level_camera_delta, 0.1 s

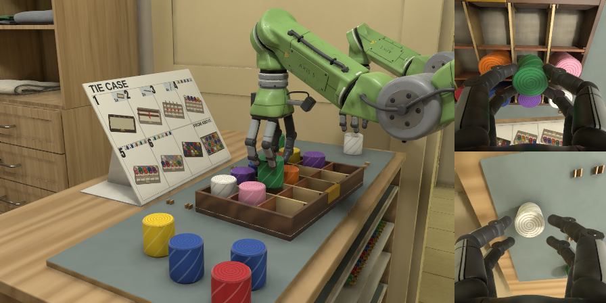R 384 286 1298, 0 100 0, -60 0 -80, 50, tips 18 -33 146, 18 33 146, -18 33 146, -18 -33 146. L 91 264 878, 0 100 0, -60 0 -80, 32, tips 19 24 146, 18 -24 146, -18 -26 146, -18 26 145. Base. Camera 386, 0 27 96, 100 0 0

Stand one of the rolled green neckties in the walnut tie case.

R500500500500500500501t500501500i500501500m500501500r500500500 L500522500500500500485t499472488i501540479m501540481r501460480 B500500500
